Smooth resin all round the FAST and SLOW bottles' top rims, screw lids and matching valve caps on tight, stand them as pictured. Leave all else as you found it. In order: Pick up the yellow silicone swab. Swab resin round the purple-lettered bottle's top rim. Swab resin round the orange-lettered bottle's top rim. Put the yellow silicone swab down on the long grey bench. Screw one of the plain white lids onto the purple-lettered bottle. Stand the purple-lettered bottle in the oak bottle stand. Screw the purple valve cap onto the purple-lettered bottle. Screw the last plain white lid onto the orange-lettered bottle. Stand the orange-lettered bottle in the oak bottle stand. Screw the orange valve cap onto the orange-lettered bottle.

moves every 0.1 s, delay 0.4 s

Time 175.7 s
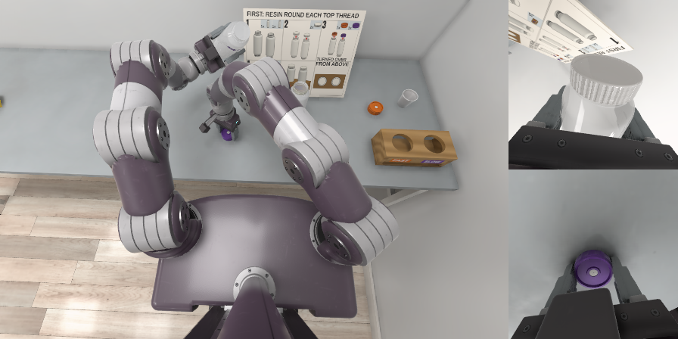C568 R472692365500600500584500446055e502586326 L486629415582486556451433555070e443585338 E502568

R501493499
R501486499501498501500
R501477500503488502500
R501470501505476502500
R502463502508462503500
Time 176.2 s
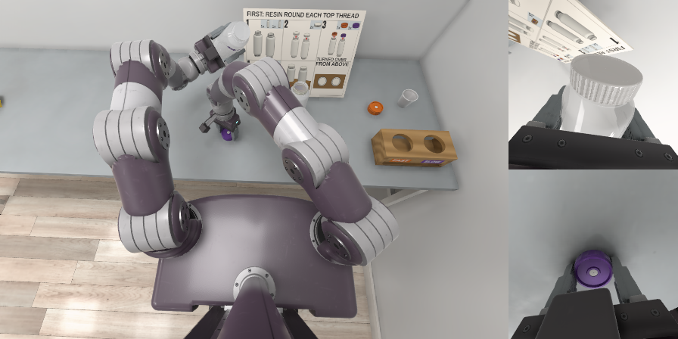C568 R472692365500600500584500446055e502586326 L486629415582486556451433555070e443585338 E502568

R504460503510452503500
R507456505513446502500
R508453507515445500500
R510450508516445498500
R512448508518446496500
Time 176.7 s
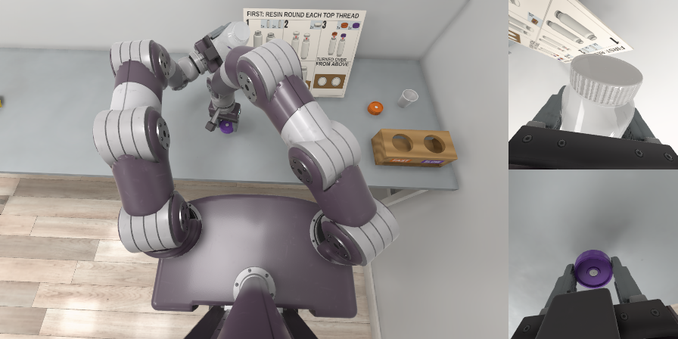C568 R472678366494599508599507486055e505574322 L486629415582486556451433555070e444585338 E502568

R514445509520447494500
R515444509521448492500
R515442509523448490500
R515442510524449489500
R516441511526450487500
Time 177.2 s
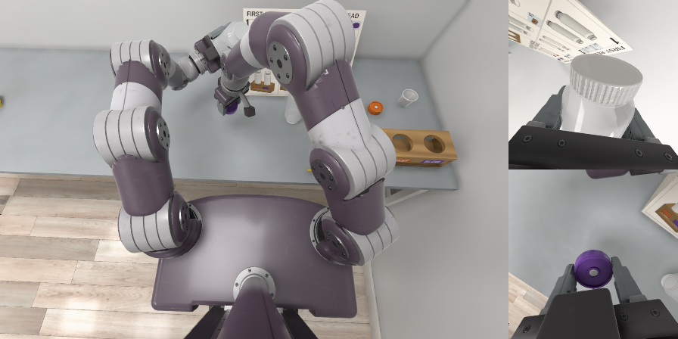C568 R476655370481595523572498569055e516554313 L486629415582486556451433555070e443585338 E502568

R515442511527452486500
R515443509529454484500
R514445509529456483500
R511455507525464485500
R507467505519474489500
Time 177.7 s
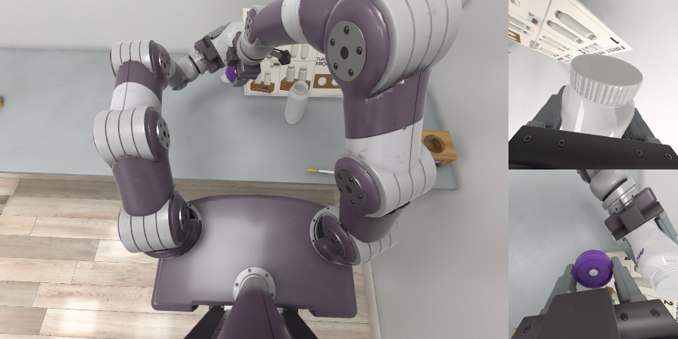C568 R485622376466585540478451585055e530540300 L486629416582486556451433555070e443585338 E502568

R504483502511486494500
hold
R500499499
hold
hold
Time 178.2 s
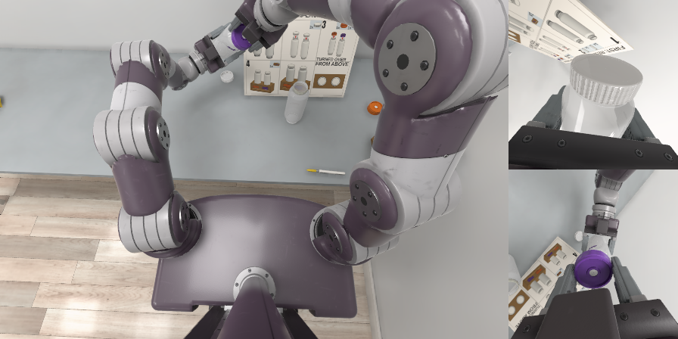C568 R490599380457574551427438528055e538534290 L486629416582486556451433555070e443585338 E502568

hold
hold
hold
hold
hold
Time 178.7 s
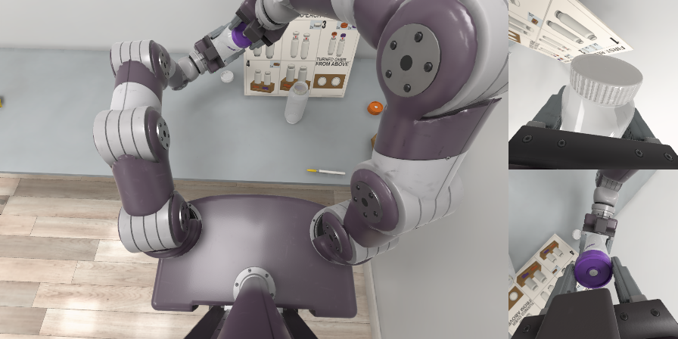C568 R490598380456574551426438526055e538534289 L486629416582486556451433555070e443585338 E502568

hold
R502500504501498499500
R503502511502497498500
R503504520504495496500
R503507525505494495500
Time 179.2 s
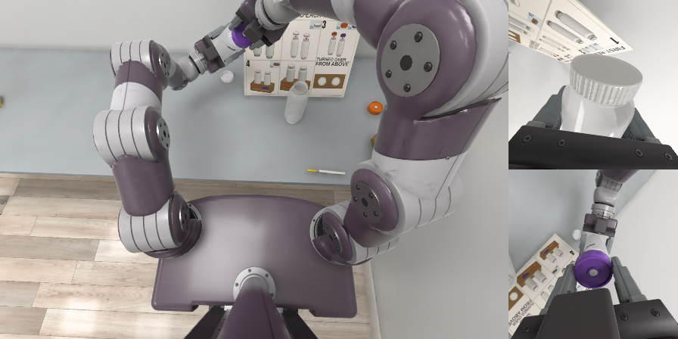C568 R490598380456574551426438526055e538534289 L486629416582486556451433555070e443585338 E502568

R501509523504495496500
R498510517503497498500
R498507508
R499503502 L501498498
hold
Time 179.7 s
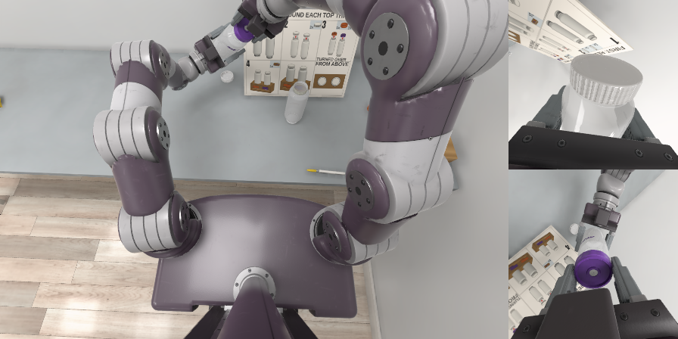C568 R491601390457574551420442517055e537536296 L486629416582486556451433555070e443585338 E502568

hold
hold
hold
R500500500
R499500500
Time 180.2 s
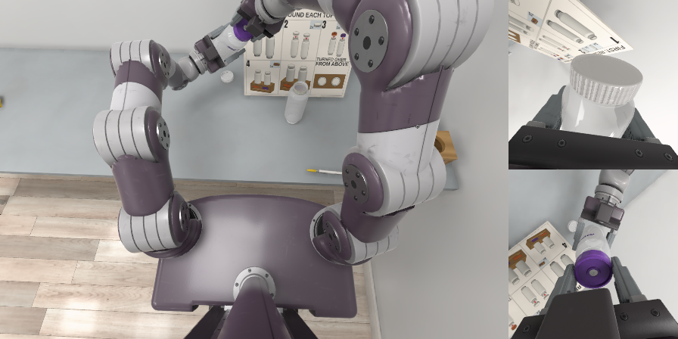C568 R490604393457574552419442514055e536539300 L486629415582486556451433555070e443585338 E502568

R499501501
R499502501
R498504502
R498504502
R498504501
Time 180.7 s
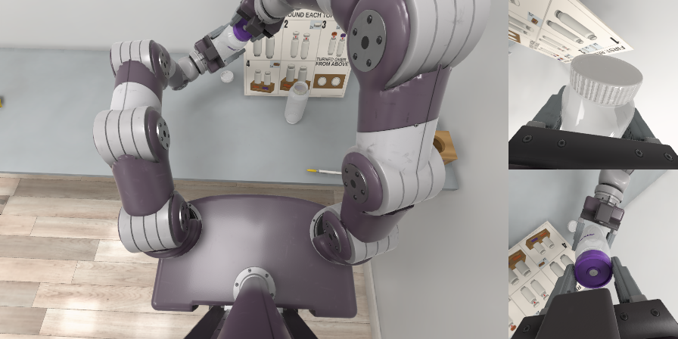C568 R490604394457574552419442514055e535539301 L486629415582486556451433555070e443585338 E502568

R498503501
R498502502
R498503502
R501499498 L501498498
hold
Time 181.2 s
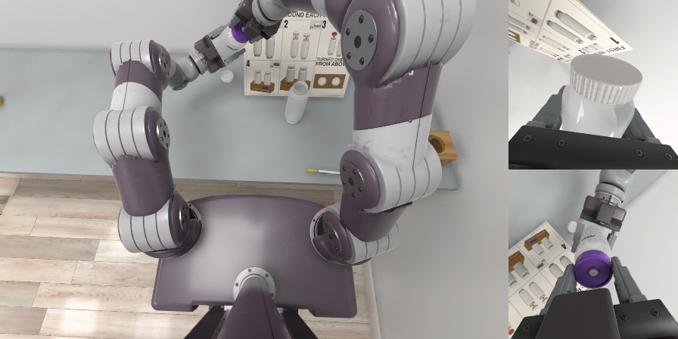C568 R488607395457574552419442514055e535541303 L486629415582486556451433555070e443585338 E502568

hold
hold
hold
hold
R501499500491516511500 L500498499501498498500
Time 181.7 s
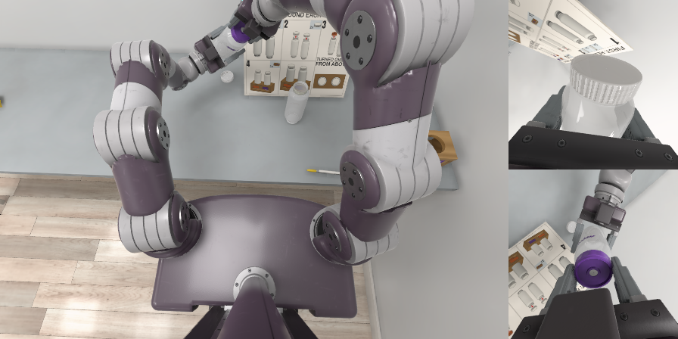C568 R488607395456573552420442514055e534541303 L486629415582486556451433555070e443585338 E502568

R501499500482531522500 L500497500503495497500
R501500499479538526500 L499497500504494496500
R500500499479539527500 L499498500504494496500
R500499499479539528500 L499497500504494496500
R500499500478539528500 L499497499503494496500
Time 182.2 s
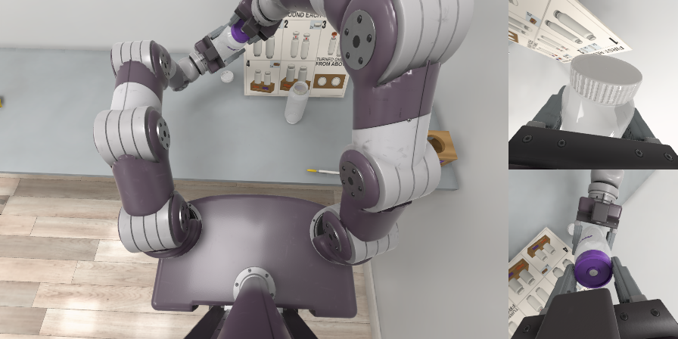C568 R488607395456574552429436531055e534541303 L486629416580484557449433554070e443585338 E502568

R500499500478539528500 L499498499503494495500
R500498500479539528500 L499497500504494495500
R500498500480539528500 L499497499504494495500
R500498500479540528500 L499497499503494496500
R500499500479540528500 L499498499503494496500
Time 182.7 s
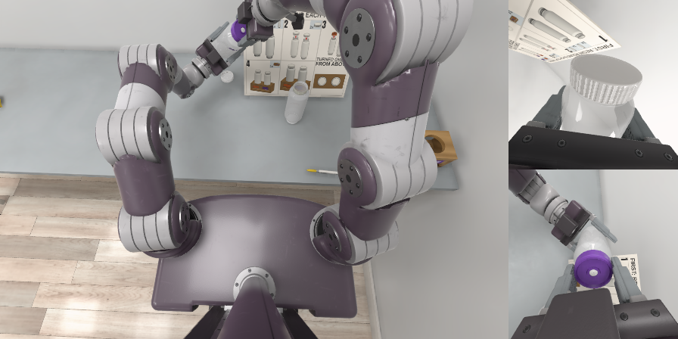C568 R488607395457574551504445583055e534541304 L485628417572475564438434543070e446587338 E502568

R500499501480540527500 L498498499504494496500
R500499501479539527500 L498498499504494496500
R501499501479539527500 L498497499504494496500
R501498500479540527500 L499497498504494496500
R501499500479540527500 L498497498504494496500
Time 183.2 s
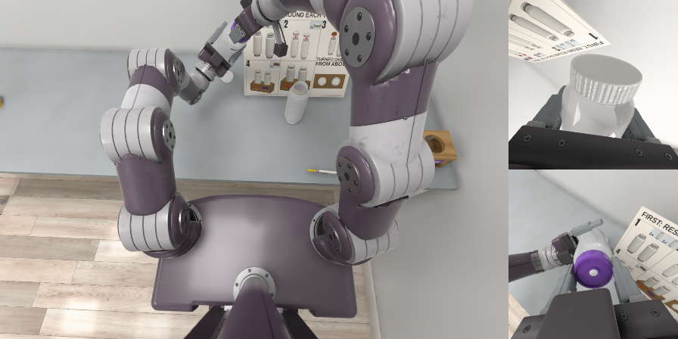C568 R488607395456574551575499566055e534540304 L484627417563465569429437532070e448590338 E502568

R500499500479540528500 L498497498504494496500
R501499500479540528500 L498497498505494496500
R501499500479539527500 L498497498505495496500
R500499500479539528500 L498498498504495496500
R500499500479539528500 L498497498504495495500
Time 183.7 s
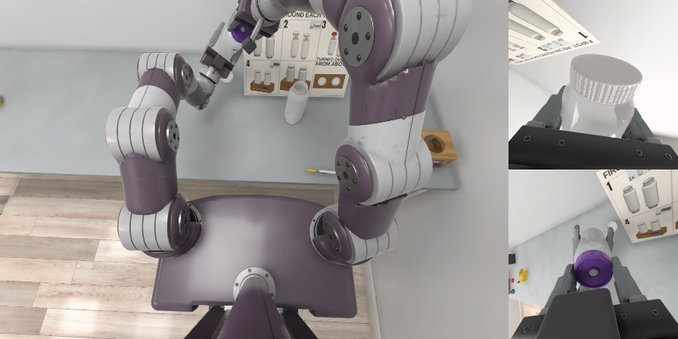C568 R488607396457574551584554493055e534540304 L483626418552457574422441520070e452592339 E502568

R500499500479539528500 L498497498504495495500
R500499501479539528500 L498497498504494495500
R500499501479539528500 L498498498504494495500
R500498501479539528500 L498497498504495495500
R500498500480539527500 L498497498504495495500
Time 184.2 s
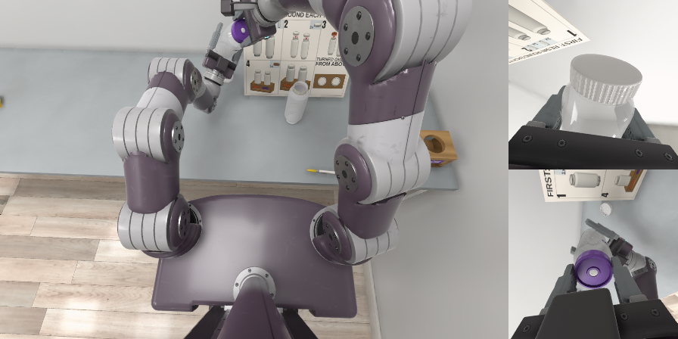C568 R488608395457574551521564426055e534540304 L482625418540448575416445507070e456596339 E502568

R500498500483534524500 L498498497503496495500
R500499500486529520500 L498499497502496496500
R501499501488524517500 L498499498502497497500
R501499501489521514500 L499498498502497498500
R501499500490519513500 L499498498502497497500
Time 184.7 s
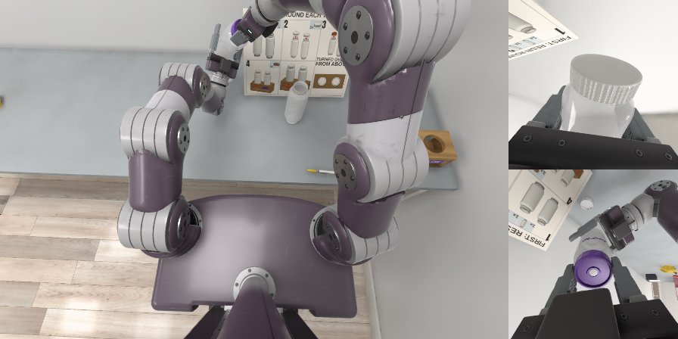C568 R488608396457574551442521421055e534540304 L480625418528440575412452495070e460599339 E502568

R501499500491518512500 L499498497503497497500
R500499500492517511500 L498498497503497498500
R500499499492516511500 L497497498503496497500
R501500498502495497500 L501499499500500500500
R501500498504492494500
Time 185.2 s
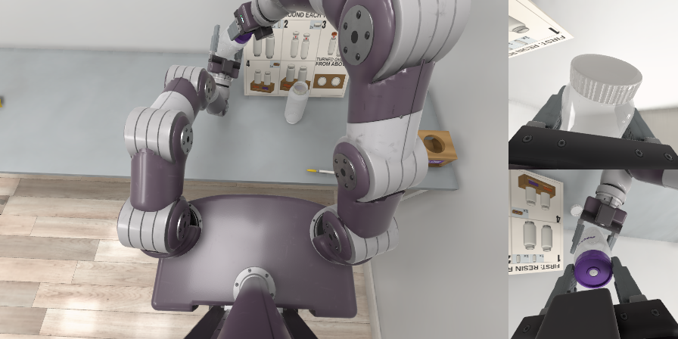C568 R488608396456574551417488445055e534540304 L480624418522438575411456490070e462601339 E502568

R501500498
hold
R500499498500499500500
hold
hold
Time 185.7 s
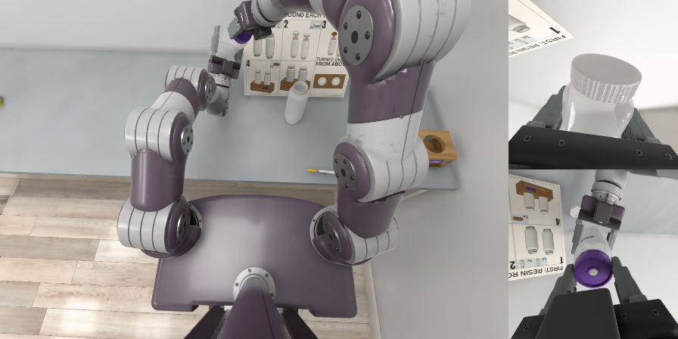C568 R488608396457574552414483452055e534540304 L480625417522438575411456490070e462601339 E502568

hold
hold
hold
hold
hold
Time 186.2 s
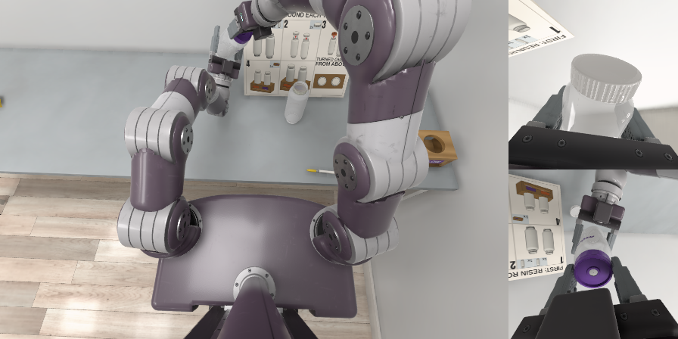C568 R488608396456574552414483452055e534540304 L480625417522438575411456490070e462601339 E502568

hold
R500499499500499500523
R500499499501498499500 L500499499
hold
R501498498 L500499499500500499500
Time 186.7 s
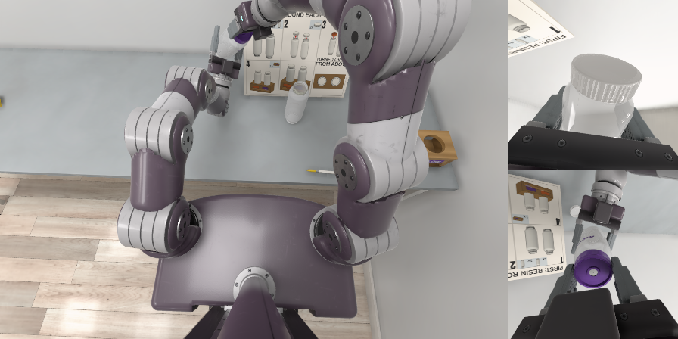C568 R488608396456574552414483452055e534540304 L480625417522438575411456490070e462601339 E502568

R504494495
R508487491
R512476485 L500498498
R514469483 L498497498
R512471487 L490491496499500501500
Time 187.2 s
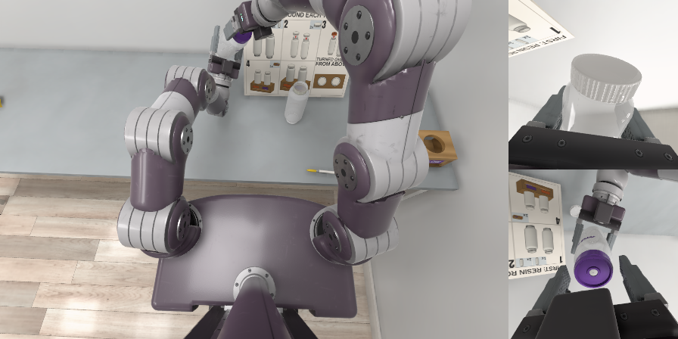C568 R488607396456574552415484450078e534540304 L480625418522438575411456490070e462601339 E502568

R508477493500499500500 L480482496
R503487497 L472468495498501501500
L467454495498501501500
L469445494499501501500
L473442495500501501500
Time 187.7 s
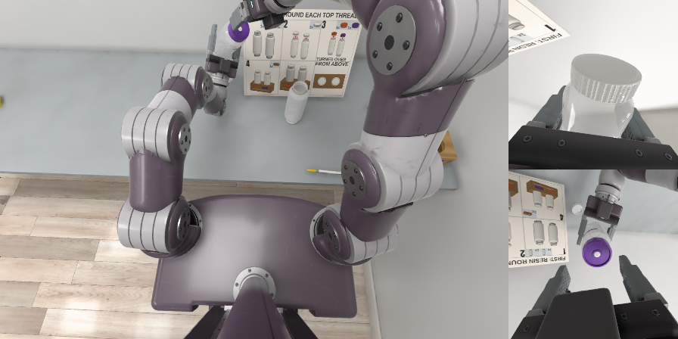C568 R494595390456573552415484450078e538535296 L477622417523439576411456491070e460600339 E502568

L480448495499501501500
L487459496
R501499499 L493476498
hold
hold
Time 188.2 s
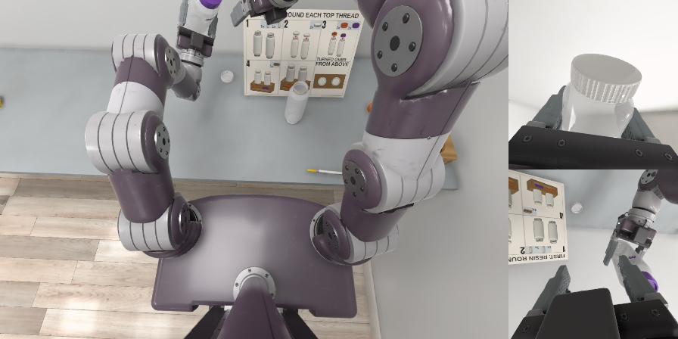C568 R494593390456573551415484449078e539535295 L462598415525441577412454493070e450577332 E502568

hold
hold
B502495500
B505487500
B509476499
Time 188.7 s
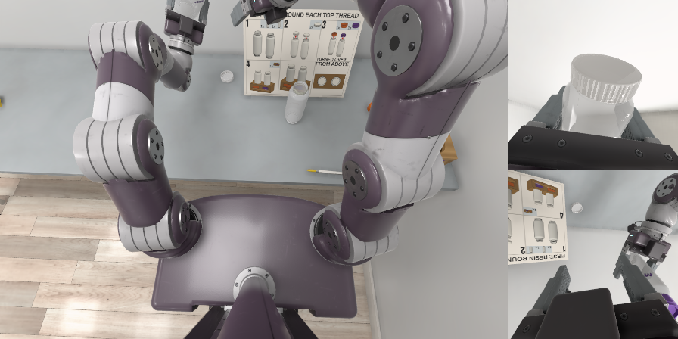C568 R494593390456573551415484449078e539535295 L459590415525442577412453494070e447569328 E502568

B512466499
B515456499
B518449499
R501499498501500500500 B521443498
B522439498
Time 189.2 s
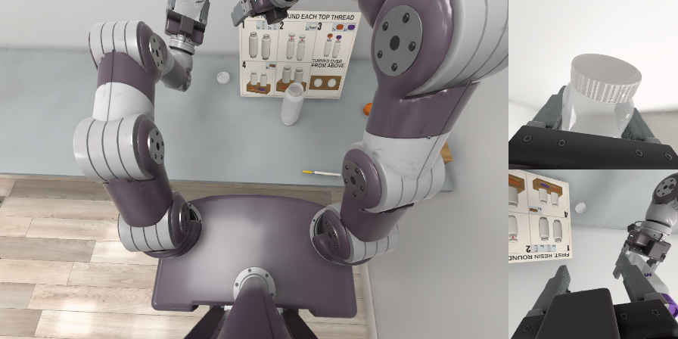C568 R495593390456574551415485449078e541535296 L460590415525442577412454494070e450569329 E502568

B523436498
B523435498
B523436498
B522438498
B521443499
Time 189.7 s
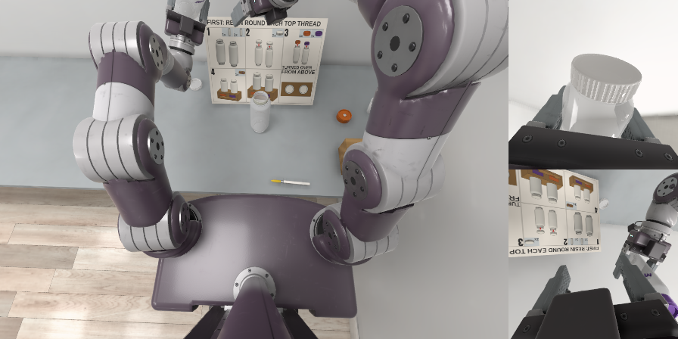C568 R495593390456573552415485449078e539535295 L459590415525442577412453494070e448569328 E502568

B519448499
B516456499
B512465499
B509475499
R496498497 B505485499
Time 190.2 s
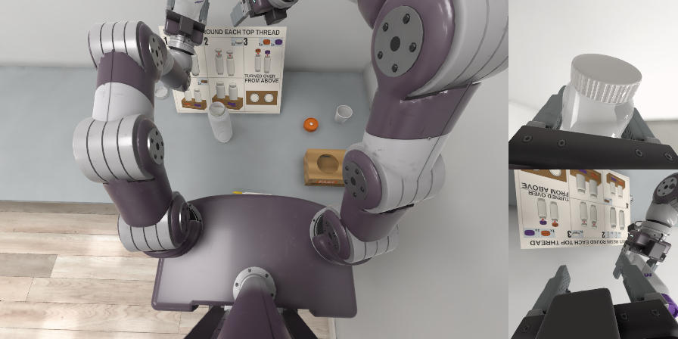C568 R494593390456573552415484449078e535535294 L459590414526442577412453494070e444569327 E502568

hold
hold
hold
hold
hold
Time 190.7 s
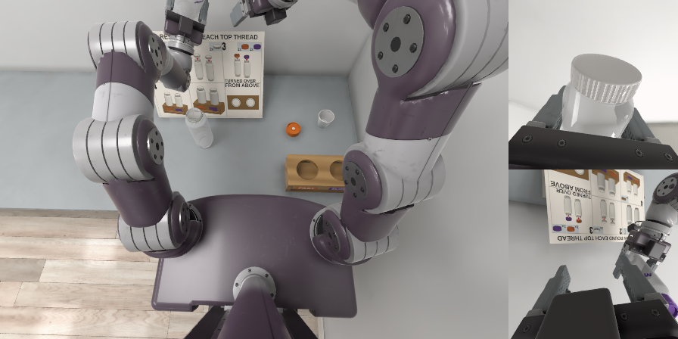C568 R494593389456573552415484449078e537535294 L459590414525442577412453494070e446569327 E502568

hold
hold
hold
hold
hold
